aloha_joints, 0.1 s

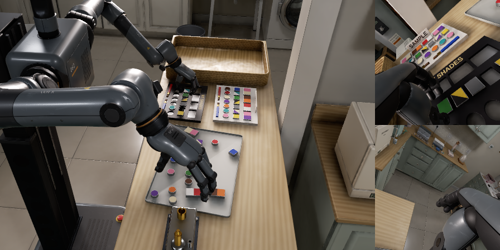R joints 40 123 -34 92 -71 63 -163, 503 -486 451, 0 0 -100, 94 -35 0, 96, tips 17 -13 122, 29 106 123, 6 107 125, -18 107 121. L joints -19 90 -23 116 39 -23 47, 447 432 43, -3 1 -100, -100 9 3, 34, tips 17 -21 124, 26 -71 124, 6 -72 124, -13 -40 64. Torso joints 695. Base. Camera 534 -1025 1033, -4 77 -63, 100 7 2
[-0.333, 1.578, -0.397, 2.021, 0.672, -0.403, 0.826, 0.35, 0.017, -0.021, 0.124, 0.026, -0.071, 0.124, 0.006, -0.072, 0.124, -0.013, -0.040, 0.064, 0.699, 2.154, -0.587, 1.604, -1.231, 1.100, -2.839, 1.00, 0.017, -0.013, 0.122, 0.029, 0.106, 0.123, 0.006, 0.107, 0.125, -0.018, 0.107, 0.121, 0.695, 0.000, 0.000, 0.000]

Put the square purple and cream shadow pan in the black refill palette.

[-0.340, 1.596, -0.381, 2.039, 0.679, -0.411, 0.838, 0.38, 0.017, -0.020, 0.123, 0.026, -0.073, 0.124, 0.006, -0.073, 0.125, -0.013, -0.040, 0.066, 0.700, 2.155, -0.589, 1.604, -1.230, 1.099, -2.840, 1.00, 0.017, -0.013, 0.122, 0.029, 0.106, 0.124, 0.006, 0.107, 0.125, -0.018, 0.107, 0.121, 0.695, 0.000, 0.000, 0.000]
